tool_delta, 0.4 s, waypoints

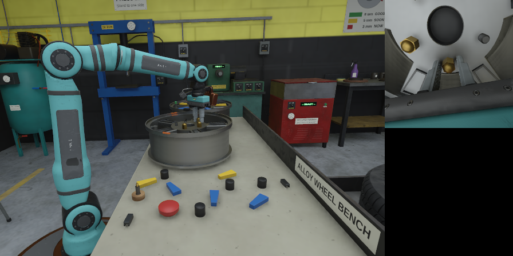R 22 278 1085, 0 100 -1, -70 0 72, 31. Base. Camera 435, -1 28 96, 100 3 0

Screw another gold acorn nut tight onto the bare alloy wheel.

R500500500500500387500
